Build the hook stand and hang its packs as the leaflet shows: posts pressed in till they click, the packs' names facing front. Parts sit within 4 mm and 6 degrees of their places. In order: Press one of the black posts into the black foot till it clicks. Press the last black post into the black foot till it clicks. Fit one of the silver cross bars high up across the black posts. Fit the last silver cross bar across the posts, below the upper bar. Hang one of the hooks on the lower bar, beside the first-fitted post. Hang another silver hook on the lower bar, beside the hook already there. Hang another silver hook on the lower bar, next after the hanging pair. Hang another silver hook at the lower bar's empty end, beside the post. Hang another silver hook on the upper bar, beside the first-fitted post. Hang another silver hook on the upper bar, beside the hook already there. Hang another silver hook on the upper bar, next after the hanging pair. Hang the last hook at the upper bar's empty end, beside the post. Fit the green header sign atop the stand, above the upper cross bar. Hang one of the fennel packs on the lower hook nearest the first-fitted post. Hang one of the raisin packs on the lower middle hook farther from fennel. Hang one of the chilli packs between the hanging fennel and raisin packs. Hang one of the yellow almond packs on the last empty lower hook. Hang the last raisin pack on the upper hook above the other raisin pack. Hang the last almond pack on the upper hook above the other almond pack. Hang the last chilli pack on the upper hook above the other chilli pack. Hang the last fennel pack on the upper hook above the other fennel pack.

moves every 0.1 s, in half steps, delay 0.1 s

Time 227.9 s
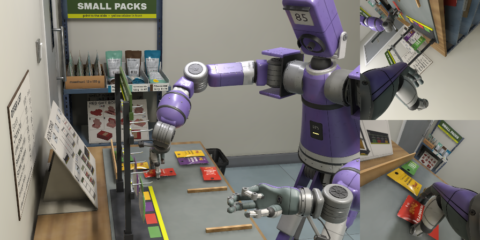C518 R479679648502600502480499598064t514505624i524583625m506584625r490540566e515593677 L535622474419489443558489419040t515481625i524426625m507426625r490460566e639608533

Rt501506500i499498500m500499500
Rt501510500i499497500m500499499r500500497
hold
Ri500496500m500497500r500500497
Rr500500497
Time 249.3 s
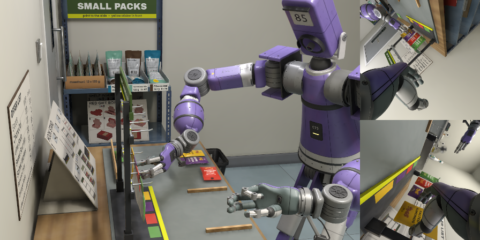C518 R467655598404519480520499402070t515503624i524588626m507588625r490540563e517602693 L535622474419489443558489419040t515481625i524426625m507426625r490460566e639609533

Rr500500502
Rr500500502
R518498504e499492503
R551492512e501490515
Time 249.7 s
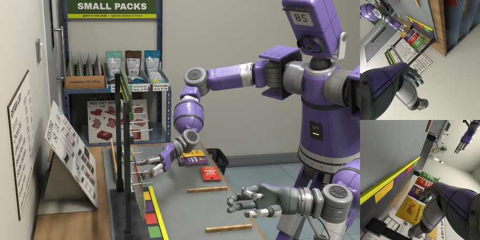C518 R467655598404519480520499402077t515501624i524592626m507593625r490540565e517602693 L535622474419489443558489419040t515481625i524426625m507426625r490460566e639609533

R580488529502500495500e506486534
R593492552505500483500e513482559
R583496577506500470500e521474584
R564506600509500454500e537466608
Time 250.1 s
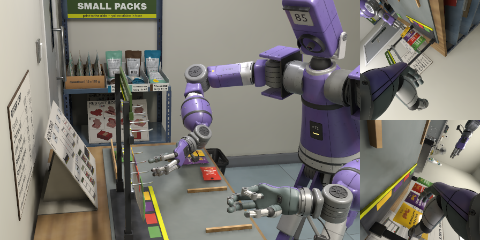C518 R481653604405524480520499402077t515501624i524593626m507593625r490540566e518598700 L535622474419489443558489419040t515481625i524426625m507426625r490460566e639608533

R551510613512500445500
R547512619513500442500
R542512606513500447500
R537510591510500452500
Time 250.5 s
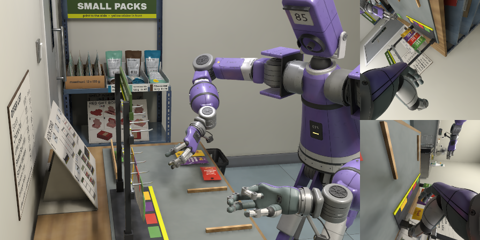C518 R494656626419557483520500402077t515501624i524593626m507593625r490540566e529592723 L535622474419489443558489419040t515481625i524426625m507426625r490460566e639608533

R531508576506500457500
R528508571505500462500
R526508572508500463500e546474541 Le502500499
R525508576507500461500e539460531 Le501500497
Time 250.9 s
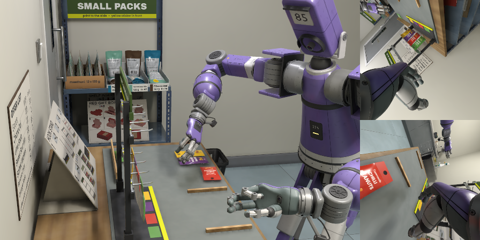C518 R503659643441580487520499402077t515501624i524593626m507593625r490540566e543591739 L535622474419489443558489419040t515481625i524426625m507426625r490460566e639608533

R525510576509500461500
R524508579509500461500
R525510580509500461500
R528518584508500457500
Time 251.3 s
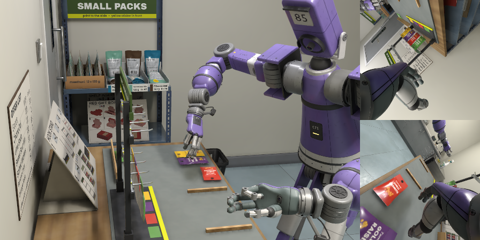C518 R510661660465593492520499402077t515501624i524593626m507593625r490540566e551583745 L535622474419489443558489419040t515481625i524426625m507426625r490460566e639608533

R530532591508500452500
R526546578507500461500
R514558544505500477500
R505550515503500490500
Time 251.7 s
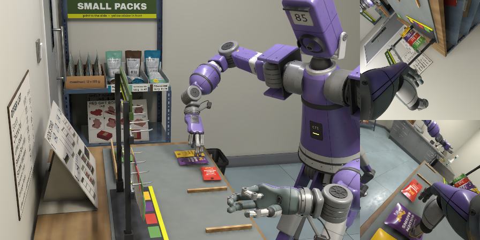C518 R517668677494600497520498402077t515501624i524593626m507593625r490540566e555582747 L535622474419489443558489419040t515481625i524426625m507426625r490460566e639608533

R501526504
R501508502
hold
hold
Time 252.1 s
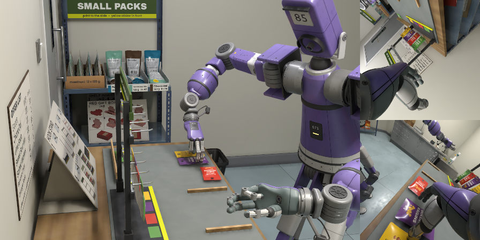C518 R518674679498600498520498402077t515501624i524593626m507593625r490540566e553584746 L535622474419489443558489419040t515481625i524426625m507426625r490460566e639608533

hold
hold
hold
hold
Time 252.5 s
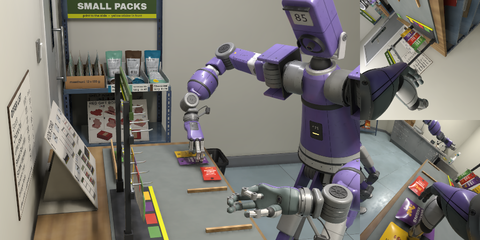C518 R518674679498600498520499402077t515501624i524593626m507593625r490540566e552584746 L535622474419489443558489419040t515481625i524426625m507426625r490460566e639608533

hold
hold
hold
R493494528507500502500t500502500i500499500m500498500
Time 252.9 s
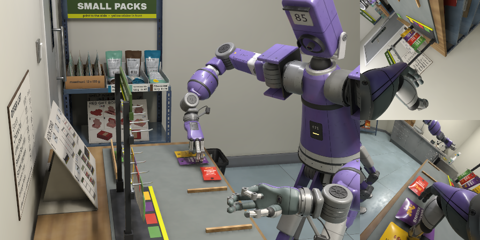C518 R518674679498600498520499402077t515501624i524593626m507593625r490540566e552584746 L535622474419489443558489419040t515481625i524426625m507426625r490460566e639608533

R487492552513500502500m500499500
R487500552513500502500t500502500r500500499
R489510536509500501500t500503500i500497500m500497500r500499500
R486510509504500501500i500499500m500499500r500500499
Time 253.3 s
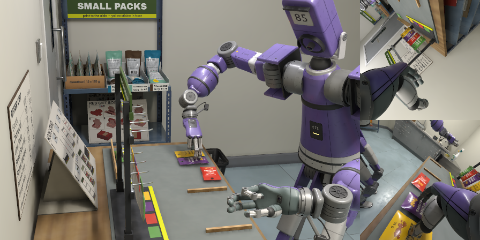C518 R516674687497600505520505402074t516502624i524592626m507592625r490540566e555582747 L535622474419489443558489419040t515481625i524426625m507426625r490460566e639608533

R481504488i500499500m500498500r500500501
R477504478t499502500r500501500
R479504476t499500500i499498500
R489498468496500501500
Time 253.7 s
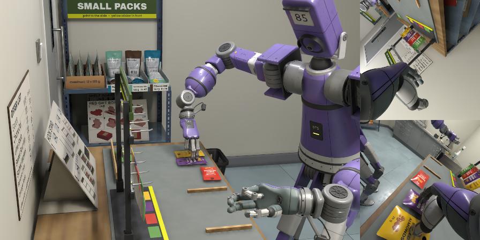C518 R513674686497600506520507402070t515505624i524590625m507589625r490540566e552583745 L535622474419489443558489419040t515481625i524426625m507426625r490460566e639608533

R500494458492500501500i499498500
R508496450489500500500i500499500
R510504456490500497500
R507506472493500498500i500501500
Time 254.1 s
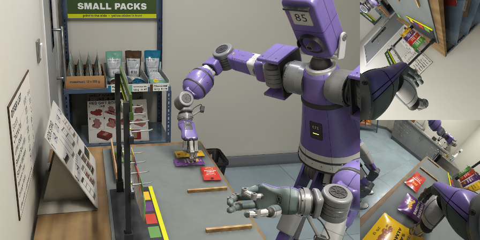C518 R512674678497600502520502402069t515505624i523588625m507589625r490541566e549585743 L535622474419489443558489419040t515481625i524426625m507426625r490460566e639608533

hold
hold
hold
hold
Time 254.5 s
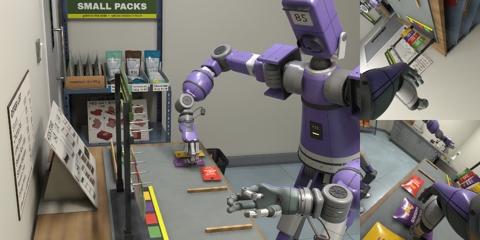C518 R513674675498600499520499402069t515505624i524589625m507589625r490541566e548586742 L535622474419489443558489419040t515481625i524426625m507426625r490460566e639608533

R503518503500502500500
R505534507498504501500
R505528507
hold
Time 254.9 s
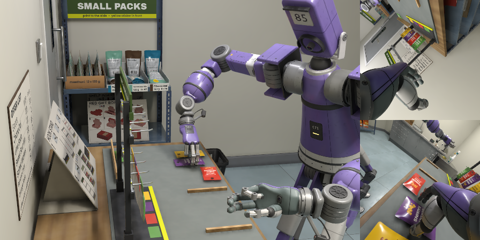C518 R514678675498600498519498402069t515505624i524589625m507589625r490541566e547586742 L535622474419489443558489419040t515481625i524426625m507426625r490460566e639608533

R501504502
hold
Rt501500500
hold
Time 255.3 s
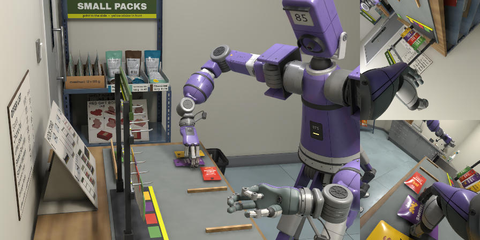C518 R514679675498600498518499402069t515505624i524589625m507589625r490541566e547586742 L535622474419489443558489419040t515481625i524426625m507426625r490460566e639608533

Rt501503500i500497500m500497500
R500504500502500499500t500506500i500495500m500495500
Rm500495500
Rt500506500i500495500m500495500
Rt500501500i500495500m499500500
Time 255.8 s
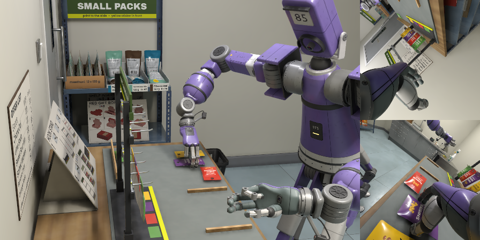C518 R514679676498600499518500402064t515507624i523586625m507586625r490541566e547586742 L535622474419489443558489419040t515481625i524426625m507426625r490460566e639608533

Rm500501500
R500504500t500505500i500499500m500498500
Rt501508500i500498500m500496500r500500497
hold
Ri500497500r500500497
Rt500508500m500496500r500500497
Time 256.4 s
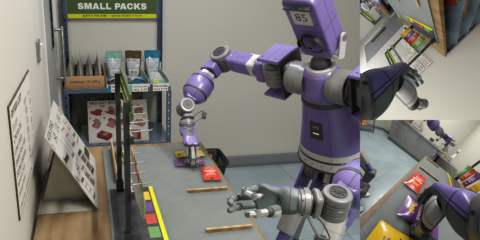C518 R514679675498600499518499402063t515507624i524585625m506585625r490541564e547586742 L535622474419489443558489419040t515481625i524426625m507426625r490460566e639608533

hold
Rr500500497
hold
hold
R501492502t500507500m500497500r500501499
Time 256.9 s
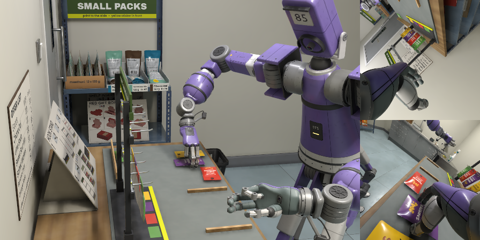C518 R514679675498600499518499402063t515507624i524585625m506585625r490541560e547586742 L535622474419489443558489419040t515481625i524426625m507426625r490460566e639608533

R500476500t500506500i500498500r500501500
R499456496t500503500i500499500m500498499r500500501e520494514
R499440490499500503500r500499503
R497432469499500509500m500498500r500499503
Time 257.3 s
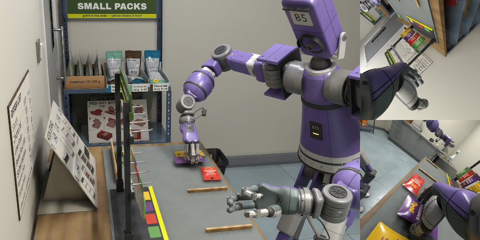C518 R514674675498600499518499402063t515507624i524585625m506585625r490542559e549585743 L535622474419489443558489419040t515481625i524426625m507426625r490460566e639608533

R493430445497500516500
R490434425497498520500
R488438413494500524500
R489442410494500525500
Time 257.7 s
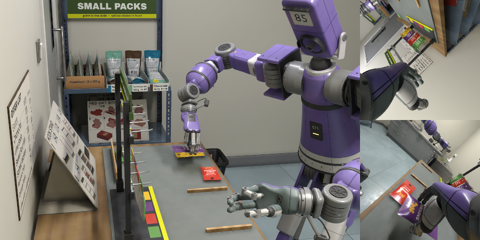C518 R512660665488599498519500402063t515507624i524585625m507585626r490541562e550584744 L535622474419489443558489419040t515481625i524426625m507426625r490460566e639608533

R490444414494500525500
R490444412494500524500
R489446415494500524500
R489446417494500524500r500500501
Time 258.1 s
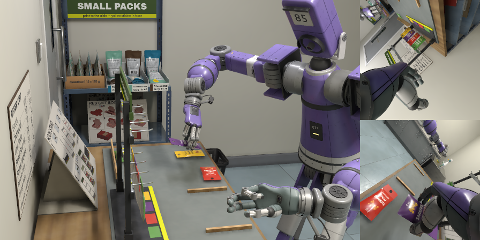C518 R509648646470595494519500402063t515507624i524585625m507585626r490541562e543585739 L535622474419489443558489419040t515481625i524426625m507426625r490460566e639608533

R489446415494500525500
R489446417494500525500
R489446417494500524500
R489446417494500524500e452506430
